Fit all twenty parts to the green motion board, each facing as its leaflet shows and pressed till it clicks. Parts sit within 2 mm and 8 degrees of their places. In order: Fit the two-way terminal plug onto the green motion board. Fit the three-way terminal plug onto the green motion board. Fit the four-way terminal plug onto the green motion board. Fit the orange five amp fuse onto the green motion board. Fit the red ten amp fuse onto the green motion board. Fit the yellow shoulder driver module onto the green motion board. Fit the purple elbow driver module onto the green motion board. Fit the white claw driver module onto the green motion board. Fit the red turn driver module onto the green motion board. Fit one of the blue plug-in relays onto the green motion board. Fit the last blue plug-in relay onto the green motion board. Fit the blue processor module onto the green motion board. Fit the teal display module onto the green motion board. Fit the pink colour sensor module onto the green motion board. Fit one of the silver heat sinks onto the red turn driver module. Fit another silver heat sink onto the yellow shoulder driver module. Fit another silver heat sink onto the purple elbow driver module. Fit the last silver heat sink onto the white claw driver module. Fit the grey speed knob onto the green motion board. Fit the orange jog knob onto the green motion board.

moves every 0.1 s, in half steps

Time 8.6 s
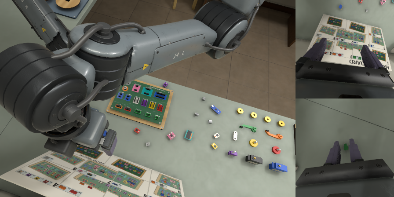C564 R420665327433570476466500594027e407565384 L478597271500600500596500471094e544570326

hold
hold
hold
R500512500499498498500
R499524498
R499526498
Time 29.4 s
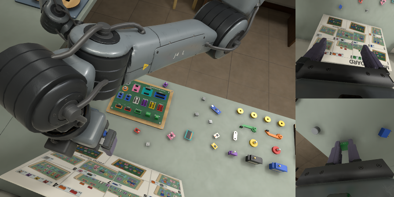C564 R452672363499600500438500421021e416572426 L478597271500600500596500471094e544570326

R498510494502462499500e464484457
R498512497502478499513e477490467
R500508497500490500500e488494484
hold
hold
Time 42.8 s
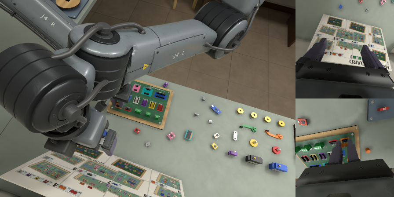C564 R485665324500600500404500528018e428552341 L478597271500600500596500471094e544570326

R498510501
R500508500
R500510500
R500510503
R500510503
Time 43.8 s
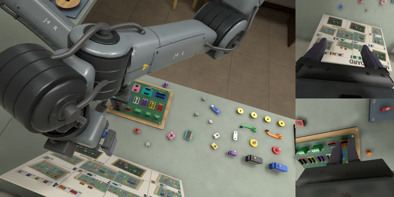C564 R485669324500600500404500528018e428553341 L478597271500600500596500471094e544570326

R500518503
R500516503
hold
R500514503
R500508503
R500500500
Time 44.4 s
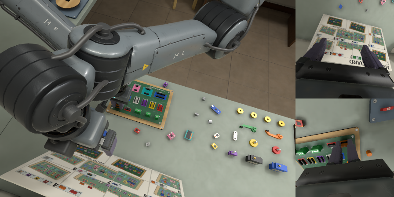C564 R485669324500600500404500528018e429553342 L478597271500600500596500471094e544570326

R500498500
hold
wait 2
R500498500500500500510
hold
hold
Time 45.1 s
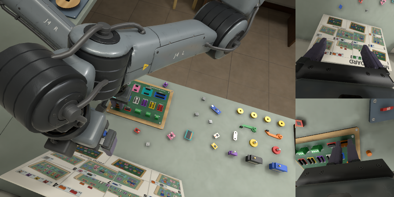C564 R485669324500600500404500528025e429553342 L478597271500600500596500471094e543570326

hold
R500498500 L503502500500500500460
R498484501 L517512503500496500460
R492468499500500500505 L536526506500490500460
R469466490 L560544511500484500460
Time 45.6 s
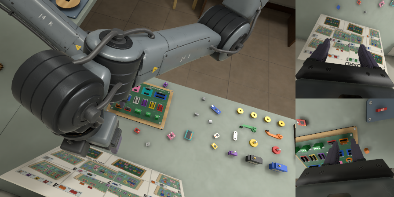C564 R484664323500600500404500528033e427551341 L484601272500600500597500477070e547573327

R440476481 L578556513500480500460
R422496480500498500500e456470514 L589564515500476500467
R415514477 L596568515500474500500
R424524480 L599570515502476499500
R440524484 L598570516502476499500
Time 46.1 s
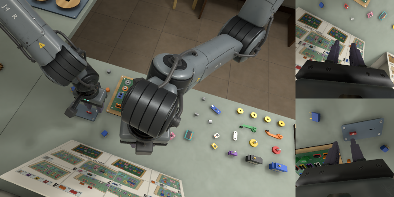C564 R463665318500600500404500528033e416545345 L509619276500600500600500499030e567586337

R456520487 L596570515500474500500
R469514490 L598570516500474500500
R485508496 L598568516500474500500
L596568515499476498500
R500500500 L598568516500476497500
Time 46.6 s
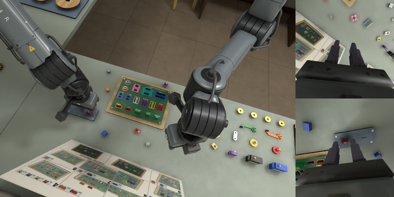C564 R457668316500600500404500528033e415546347 L537638280500600500597500524030e584592353

L598568516502474499500
L596570515500474500500
L596570515499476498500
L595568516499474498500
L592564515500476500500
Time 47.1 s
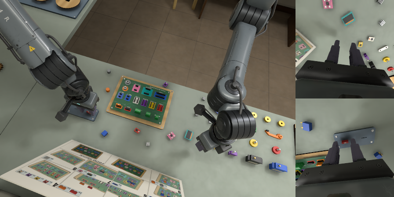C564 R457668316500600500404500528033e414545347 L564657285500600500588500547030e586593369

L580556512500480500500
L566546509499482498500
L549534507499486498500
L533524506500492500500
L517512503500496500500
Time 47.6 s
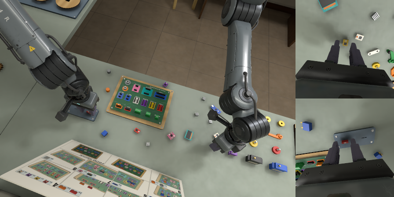C564 R457668316500600500404500528033e414545347 L579668287500600501581500558030e580593373

hold
hold
R500508500500502500500
R497516500
R497516500500502500500
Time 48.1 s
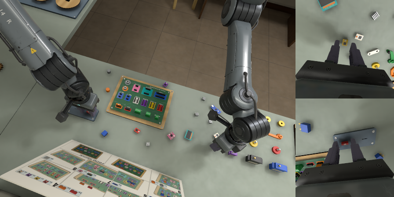C564 R457670316500600500404500528033e415547347 L579668287500600500581500558030e580593374

R500514500
R500510500
R500506500500500500467
hold
R500502500
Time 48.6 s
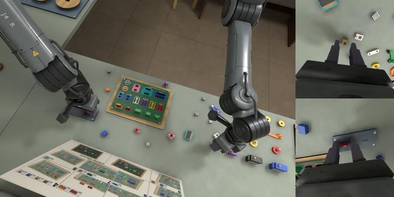C564 R457672316500600500404500529033e416548347 L579668287500600500581500558030e580593374

hold
hold
hold
hold
hold
R503496500
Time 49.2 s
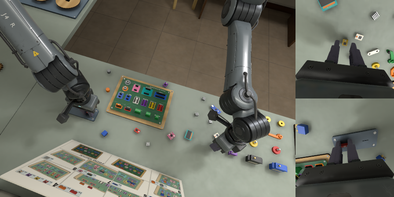C564 R457672316500600500404500529018e416548347 L579668287500600500581500558030e580593374

R508478501
R520462503
R555454508
R587456512
R610466512e549504462
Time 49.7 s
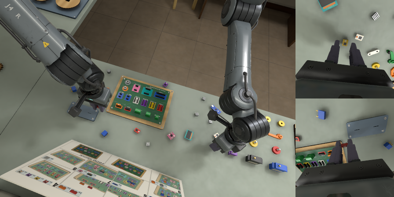C564 R471662318500600500404500529018e417546345 L579668287500600500581500558030e580593374

R614478515
R603494513
R584510511
R555524508
R527528503
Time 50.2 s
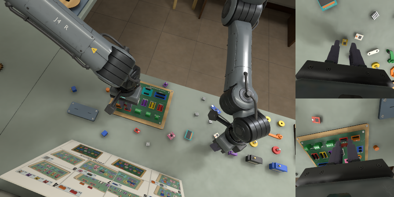C564 R494663321500600500404500529018e434552338 L579668287500600500581500558030e580593374

R508518501
R500506500
hold
hold
R501506502
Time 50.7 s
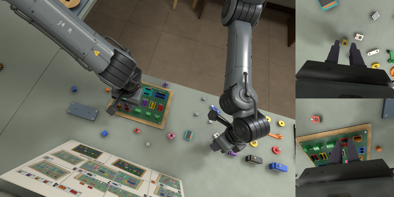C564 R494665321500600500404500529018e435553338 L579668287500600500581500558030e580593374

R498510501
R498510501
R500508500
R501508502
R501510502
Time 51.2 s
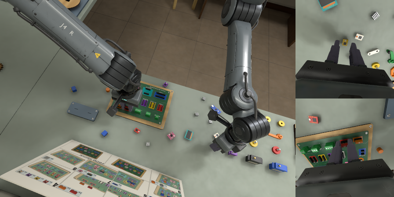C564 R494667321500600500404500529018e436554338 L579668287500600500581500558030e580593374

R500510503
R500510503
hold
hold
R500512503
R498516501
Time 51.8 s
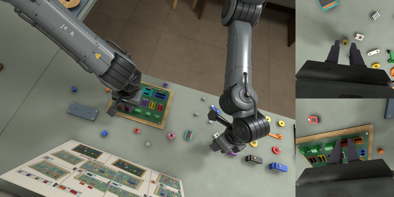C564 R494668321500600500404500529018e436555339 L578668287500600500581500558030e580593374

R498516501
R500514503
hold
hold
R500506500
R500498500
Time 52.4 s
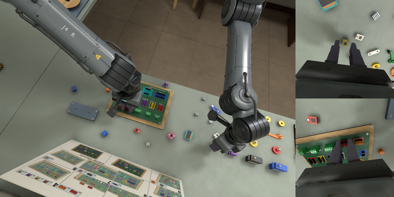C564 R494669321500600500404500529018e437555339 L579668287500600500581500558030e580593374

hold
R500498500
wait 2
R500504500
R500508500
R500512500
R500514500
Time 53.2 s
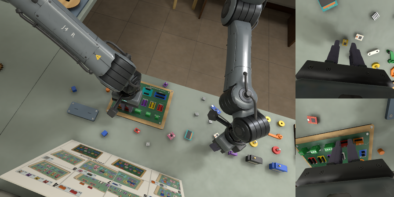C564 R494669321500600500404500529018e437555339 L578668287500600500581500558030e580593374

hold
hold
R500508500
R500502500
R500500500
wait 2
L500510500
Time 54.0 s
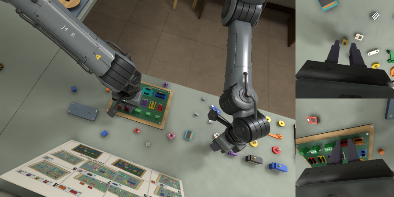C564 R494669321500600500404500529018e437555339 L579668287500600500581500558030e580593374

L500520500
L500522500497500500500
L500518500
L501514502
R500500500498500501510 L502508499500498500470
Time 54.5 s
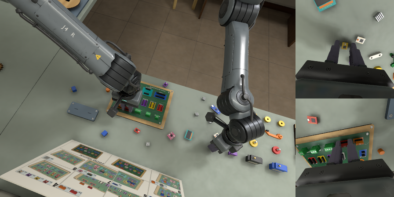C564 R494669321500600500404500529018e437555339 L579673287500600499581500558030e578593373

hold
L499502498
hold
hold
hold
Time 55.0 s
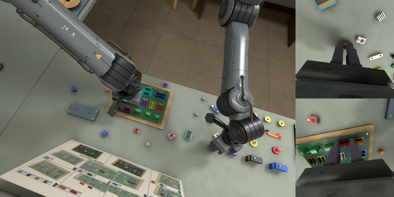C564 R494669321499600499404499529028e437555339 L579673287500600499581500559015e578593373

R500496500 L498498501500502500500
R500480500 L492484506500504500500
R494464502 L482470513500508500500
R468456513500506500500 L460464526500518500500
R441456530502512499500e431466517 L437466543502528499500
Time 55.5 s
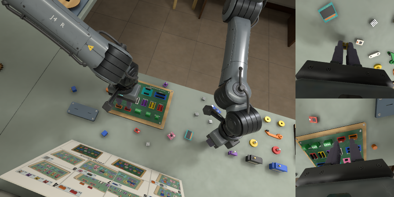C564 R490661323500600499405500532028e431552339 L572666291500600499587500550015e581593377

R417460542502514499500 L416474555503534500500
R406466547500516500500 L410482560501540502500
R401472551501518502500 L407486562500542500500
R401476551503518500500 L405490563500540500500
R402476548502518499500 L407494559501540502500
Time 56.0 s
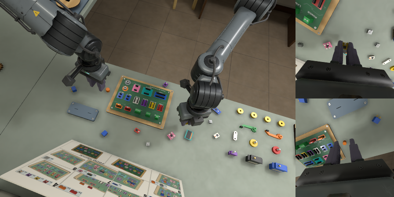C564 R464652336500600500412500547028e407542354 L547662308501600499599499514015e592592382

R400476549500518500500e425458584 L407498559501540502500
R403478550500518500500e434456587 L408502561501540502500
R409482545500516500500e444460590 L415504556500538500500
R420484540500514500500e457464580 L425506546500534500500
R434486532500512500500 L439508539501528502500
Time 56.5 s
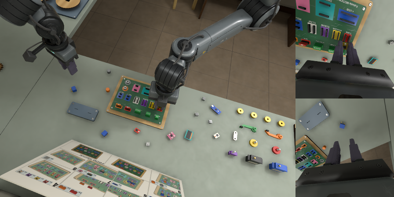C564 R439646349500600500420500560028e389531377 L524663323501600499598499479015e594593376

R451490525500510500500 L457512526501518502500
R468494518500506500500 L474516516500510500500
R484498509 L489510508500506500500
hold
L502500499
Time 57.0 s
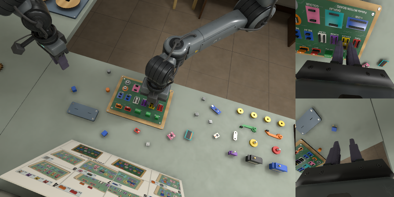C564 R433645352500600500422500563028e386527386 L519665326500600500596500471015e591593375

hold
L500502500
L502506499
L502508499
L503510500498500501500
L501508502
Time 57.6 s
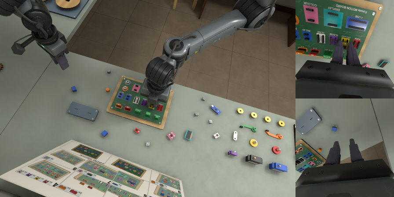C564 R433645352500600500422500563028e386527386 L519667326500600499596500471015e591593376

R500500500 L501508502
L500510500
L501512502
L501512502
hold
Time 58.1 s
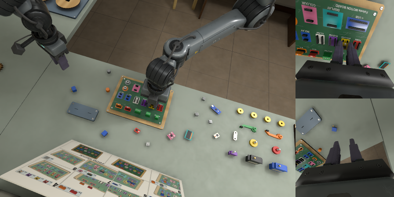C564 R433645352500600500422500563028e386527386 L519668326500600499596500471015e590593376

L501510502
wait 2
L501512502
L501516502
L501520502
L501518502
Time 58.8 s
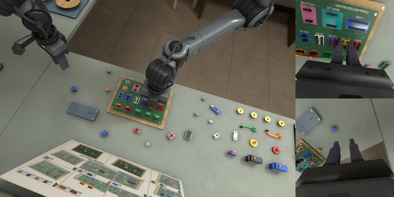C564 R433645352500600500422500563028e386527386 L519669326500600499596500471015e590593377

hold
L501514502
L500508500
L500500500
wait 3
L500500500500500500510
hold
hold
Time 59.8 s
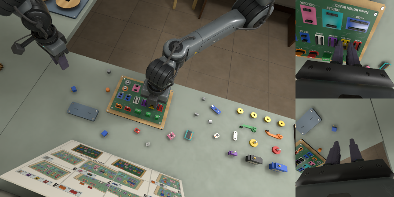C564 R433645352500600500422500563028e386527386 L519669326500600499596500471015e590593376

hold
hold
hold
R510502500 L500488500
R530504501 L500470500
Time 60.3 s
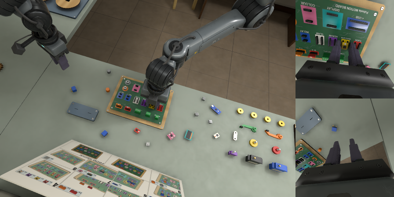C564 R433645352500600500422500563028e386528386 L519668326500600499596500471025e590593376

R556510499 L519462492500506500505
R582516501 L550468477502518499500
R600518502e541546427 L579480463502528499500
R610520502e551552420 L595490457500532500500
R613520503e562558419 L601498455500534500500
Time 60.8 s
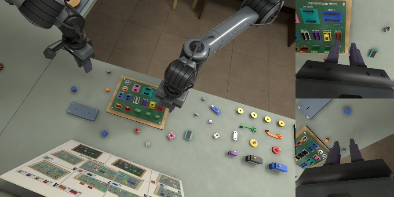C564 R456649352500600500422500563028e395538369 L534661319500600499589500454030e598591381

R616522503e573562423 L602504454500536500500
R613522503e583562431 L601506452499536498500
R613522503e591560438 L601510452499536498500
R614522502e599560446 L601512452500536500500
R614522502e603556456 L596512456500534500500
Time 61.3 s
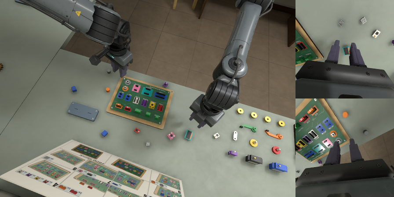C564 R488656353500600500422500563028e419556351 L563663306500600500567500426030e593590390

R614522502e606552466 L589514459499530498500
R614524502e607546475 L576516465499526498500
R611526504e609540484 L557514474499520498500
R608524504e605534492 L537516483500512500500
R598522503e595528499 L522512489500506500500
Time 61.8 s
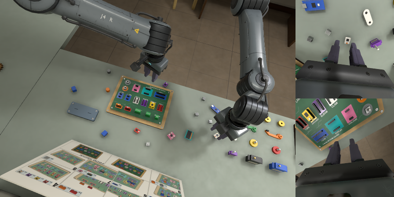C564 R520662354500600500422500563028e450568345 L581667298500600500549500413030e589591385

R583522502e581520503 L508506494
R563522502e562514505 L502502499
R543520501
R524512500
hold
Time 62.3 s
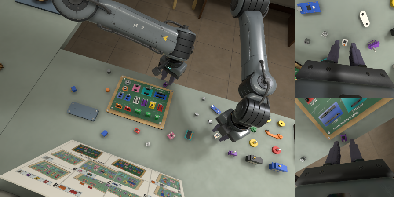C564 R535668355499600500422499563028e466572346 L582668297500600499549500413030e589592385

hold
hold
R500502500
hold
R499510498
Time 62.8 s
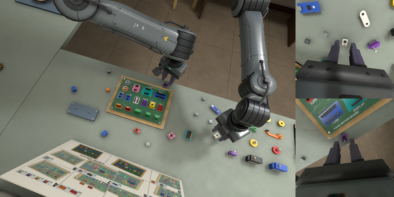C564 R535668355500600500422500563028e466572346 L582668297500600499549500413030e589592385

R499518498
R497522500
R498520501
R500514500
R500508500
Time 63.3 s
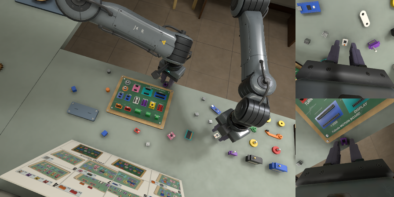C564 R535673354500600500422500563028e467573347 L582668297500600500549500413030e589592385

hold
hold
R501500502500500500472
hold
hold
hold
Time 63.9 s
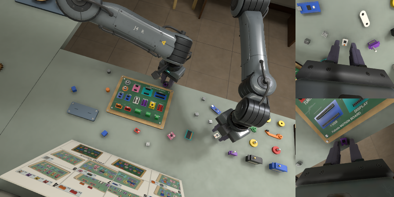C564 R535673355500600500422500563024e467573347 L582668297500600499549500413030e589592385

hold
hold
R499496498
R498480497
R491464491500496500500
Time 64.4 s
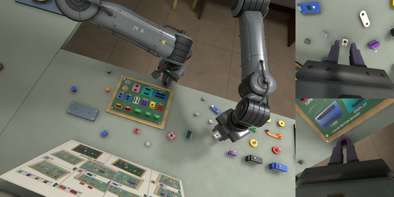C564 R535671354500600500422500563014e466573347 L582668297500600500549500413030e589592385

R470460468500486500500
R445466444500476500500
R428474431500468500500
R427482429500466500500
R436494438502468499500
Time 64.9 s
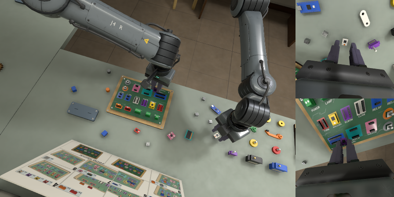C564 R520663340500600500410500543014e453563339 L582668297500600499549500413030e589592385

R447502447502474499500
R463510462500482500500
R478516479498490501500
R490514493
hold
